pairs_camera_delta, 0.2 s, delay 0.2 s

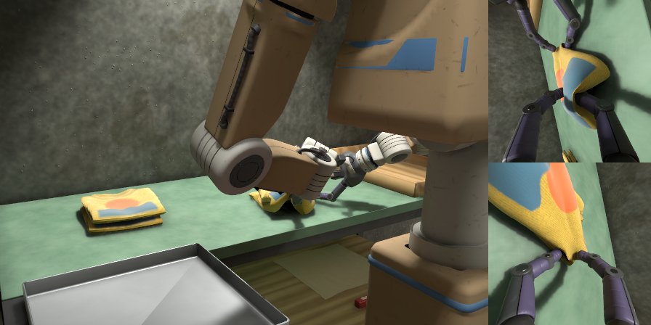R 182 67 1168, -75 45 48, -20 -85 49, 24, tips 0 -21 146, 0 20 146. L 116 62 1055, -7 28 96, 7 96 -28, 2, tips 0 6 147, 0 -12 147. Base. Camera 1175, 1 -97 -24

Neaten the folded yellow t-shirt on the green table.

R: position x=+3 y=-2 z=-1 grip=-1 thumb thumb_x=+0 thumb_y=+0 thumb_z=+0 index index_x=+0 index_y=+0 index_z=+0 | L: position x=+0 y=+0 z=+0 grip=-2 thumb thumb_x=+0 thumb_y=-21 thumb_z=-12 index index_x=+0 index_y=+31 index_z=-17
